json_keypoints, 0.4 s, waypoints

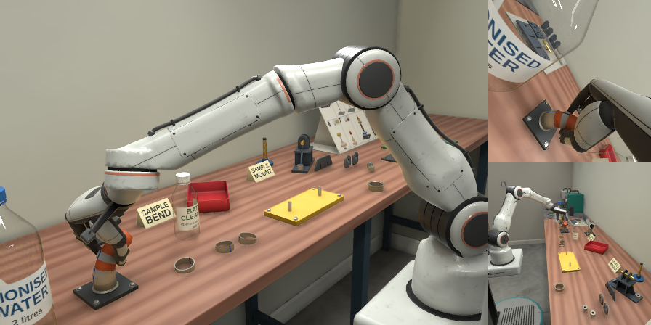R 604 455 84, 21 -32 -93, 96 23 14, 24, tips 21 36 176, 21 99 178, 9 64 89, -14 61 79, -31 60 72. Base. Camera -172 864 525, 65 -70 -29, -74 -67 -4
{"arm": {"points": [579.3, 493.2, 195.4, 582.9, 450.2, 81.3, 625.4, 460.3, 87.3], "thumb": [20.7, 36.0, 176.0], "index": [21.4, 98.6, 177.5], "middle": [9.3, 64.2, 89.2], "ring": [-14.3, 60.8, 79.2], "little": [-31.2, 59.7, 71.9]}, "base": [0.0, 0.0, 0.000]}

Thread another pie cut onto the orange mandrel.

{"arm": {"points": [578.9, 526.2, 171.8, 590.4, 462.2, 69.9, 618.3, 469.8, 72.4], "thumb": [21.2, 46.1, 174.0], "index": [22.7, 88.0, 175.4], "middle": [9.3, 64.3, 89.2], "ring": [-14.6, 61.2, 78.7], "little": [-30.3, 59.3, 72.4]}, "base": [0.0, -0.2, 0.000]}
